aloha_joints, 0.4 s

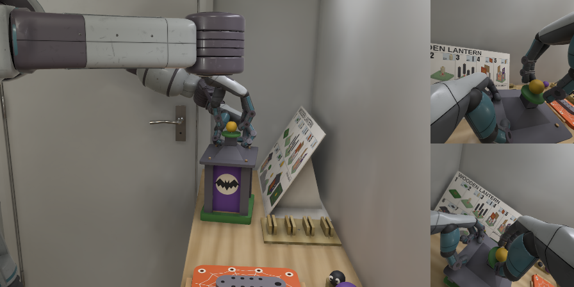R joints 98 -5 -95 88 54 -95 104, 616 301 1108, 0 -1 -100, 98 -20 0, 40, tips 21 28 153, 34 88 155, 9 89 154. L joints 84 73 -98 90 146 -39 -23, 640 367 1016, -20 -66 -72, -96 29 0, 30, tips 25 -23 138, 24 -93 139, 9 -54 91. Torso joints 561. Base. Camera 335 -972 1414, 17 95 -27, 98 -17 2
[1.468, 1.268, -1.708, 1.567, 2.547, -0.672, -0.400, 0.25, 0.025, -0.023, 0.138, 0.024, -0.093, 0.139, 0.009, -0.054, 0.091, 1.714, -0.084, -1.658, 1.533, 0.942, -1.654, 1.814, 0.34, 0.021, 0.028, 0.153, 0.034, 0.088, 0.155, 0.009, 0.089, 0.154, 0.561, 0.000, 0.000, 0.000]

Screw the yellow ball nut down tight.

[1.464, 1.264, -1.710, 1.562, 2.548, -0.674, -0.402, 0.27, 0.024, -0.022, 0.138, 0.024, -0.095, 0.140, 0.009, -0.054, 0.091, 1.665, 0.094, -1.605, 1.644, 0.953, -1.195, 1.087, 0.33, 0.021, 0.028, 0.153, 0.033, 0.088, 0.155, 0.009, 0.088, 0.154, 0.561, 0.000, 0.000, 0.000]
